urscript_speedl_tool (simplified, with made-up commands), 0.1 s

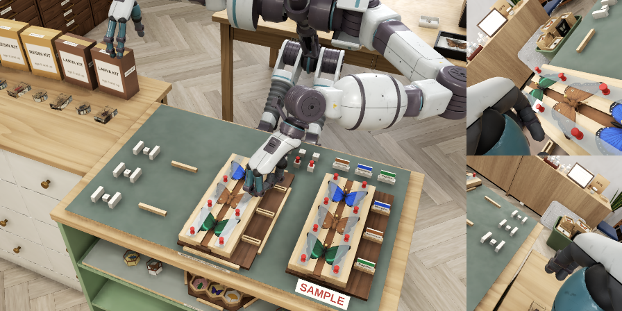R -329 755 1367, 0 100 0, -38 0 -93, 119, tips 21 -14 152, 30 130 154, 6 130 155. L 84 913 872, 6 99 -9, 75 1 66, 7, tips 24 -39 134, 26 -78 135, 9 -54 93. Base. Camera 988, 0 67 74, 100 0 0

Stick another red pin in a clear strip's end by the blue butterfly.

right: speedl(in_tool([0.000, 0.000, 0.000, 0.00, 0.00, 0.00]), a=5)
right: rq_move(0)
right: set_thumb([0.000, 0.000, 0.000])
right: set_index([0.000, 0.000, 0.000])
right: set_middle([0.000, 0.000, 0.000])
left: speedl(in_tool([0.062, 0.217, -0.006, 0.09, -0.04, 0.15]), a=5)
left: rq_move(240)
left: set_thumb([0.000, 0.000, 0.000])
left: set_index([0.000, 0.000, 0.000])
left: set_middle([0.000, 0.000, 0.000])
set_base([0.000, 0.000, 0.00])
